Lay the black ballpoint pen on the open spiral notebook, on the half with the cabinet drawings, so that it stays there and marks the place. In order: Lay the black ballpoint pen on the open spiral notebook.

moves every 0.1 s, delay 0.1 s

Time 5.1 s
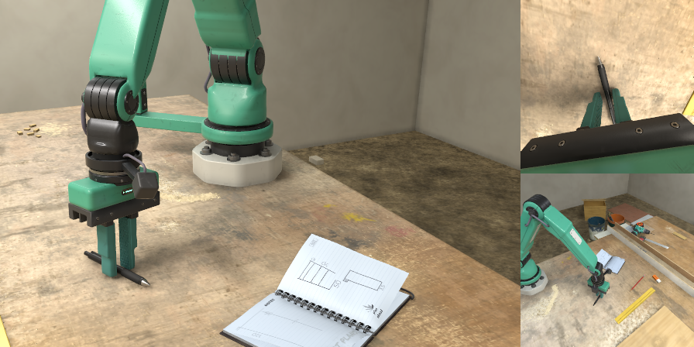C521 R453601422498600493438493422009

hold
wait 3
R501491499498500501500
R503481497495499502500
R511467489487497504500
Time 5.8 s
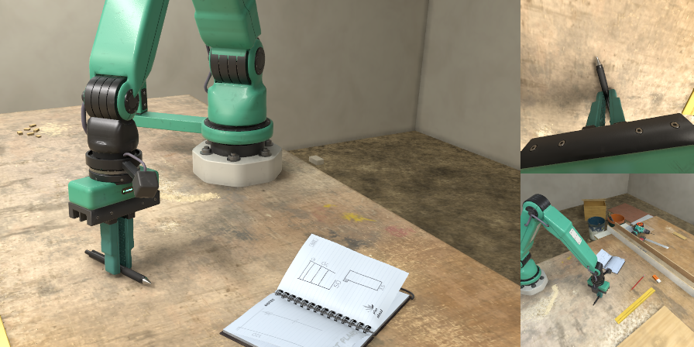C521 R453600422497600493438493422009

R521458481478495507500
R533456473468493508500
R544458468462491508500
R556463466463489506500
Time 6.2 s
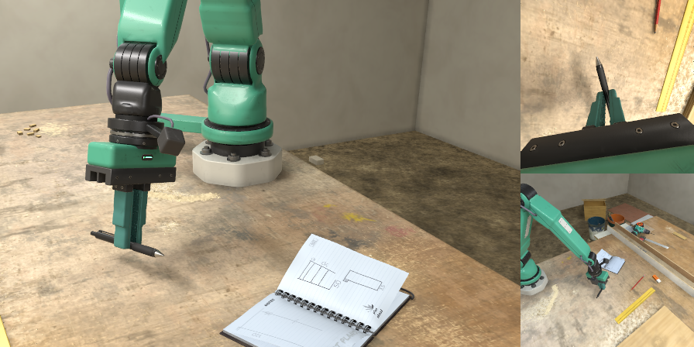C521 R461586414490593464445464425009

R567468466468487503500
R576476470478485499500
R581483475489484497500
R584491482504484496500
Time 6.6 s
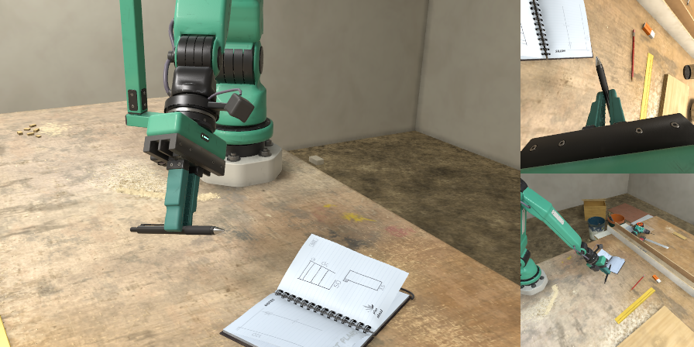C521 R478578405494579439455443431009

R585498489517485497500
R580505497528486499500
R572509503535487502500
R565513508537488505500
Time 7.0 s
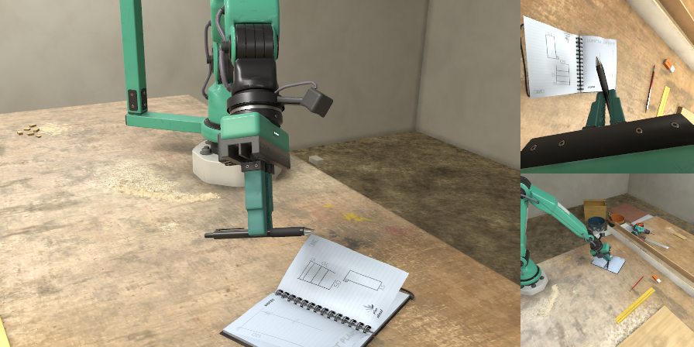C521 R503577401505588453466457416009

R561517511537489507500
R551521511530491507500
R537523509520494505500
R522520505511496503500
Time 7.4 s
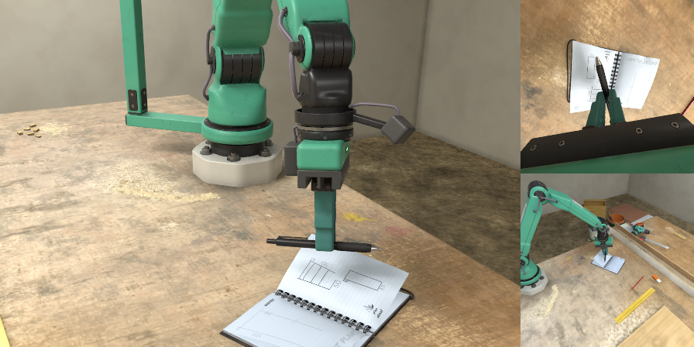C521 R521583403503599489478490403009

hold
hold
hold
hold
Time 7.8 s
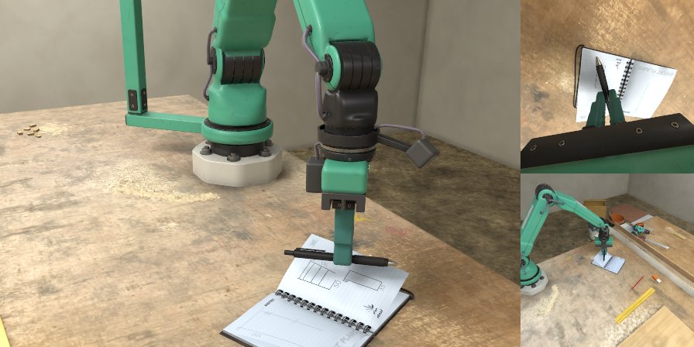C521 R525587404501600495480496402009

R501505502
R501511503
R502517505500499500500
R502521505500498500500
R502523505
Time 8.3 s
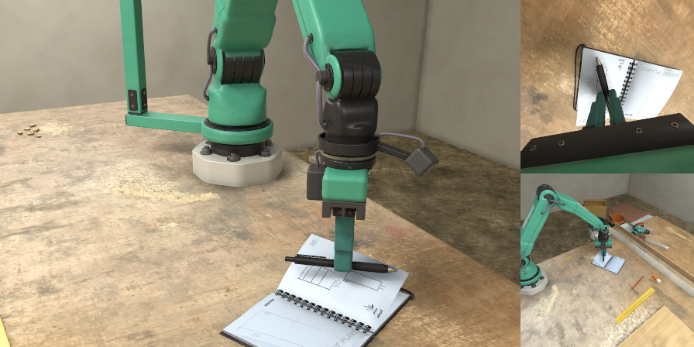C521 R525590405501600495481496402009

R501524505
R501521504500499500500
R501517503
hold
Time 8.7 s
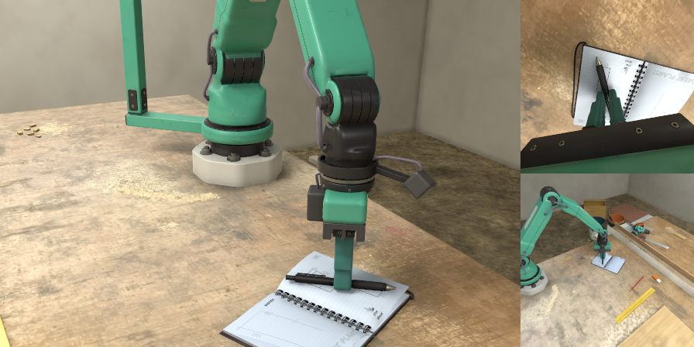C521 R526598407501600495482496402009

hold
R500502500
hold
hold
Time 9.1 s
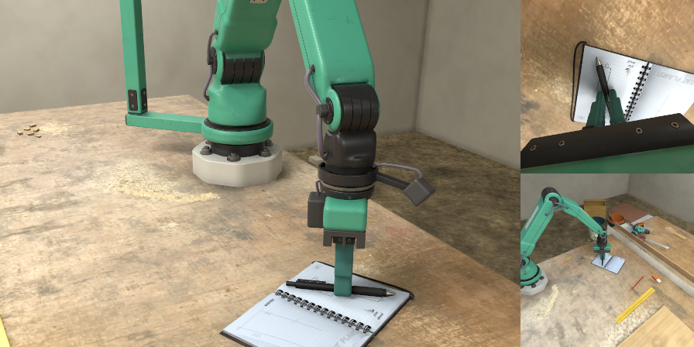C521 R526599407502600495483496402009

hold
R500500500500500500515
hold
hold
hold
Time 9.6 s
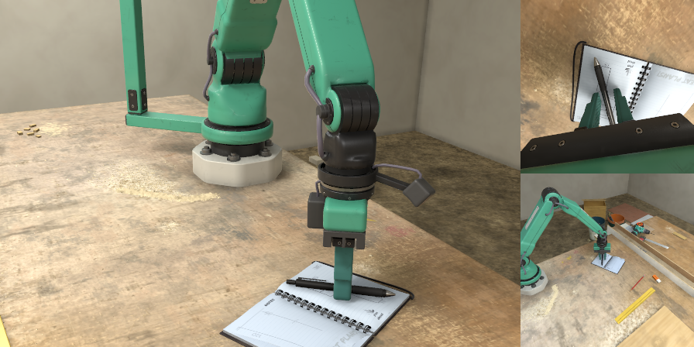C521 R526599407501600495482496402024

R500499500
R500493500
R500485500499500500500
R500472500496500499500
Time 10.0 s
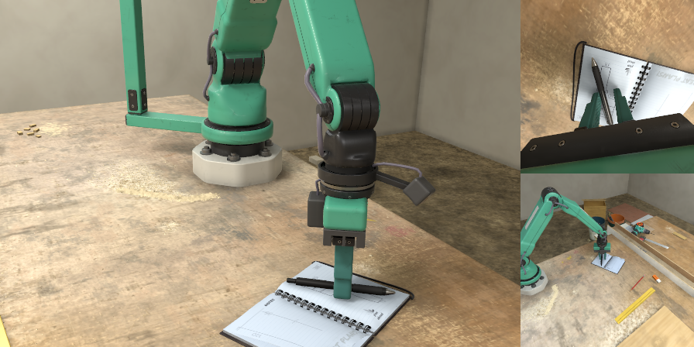C521 R526598407502600495483496402024

R500460500492500497500
R500448499486500495500
R500440499480500493500
R500436499475500491500
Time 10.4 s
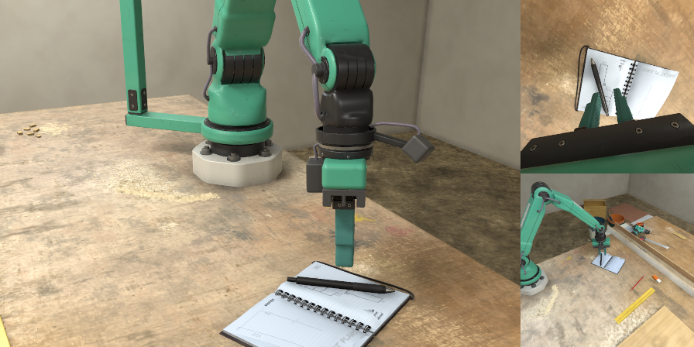C521 R526583407506598483482484403024

R500435499471500490500
R501441499470500490500
R500450499471500490500
R500463500477500492500
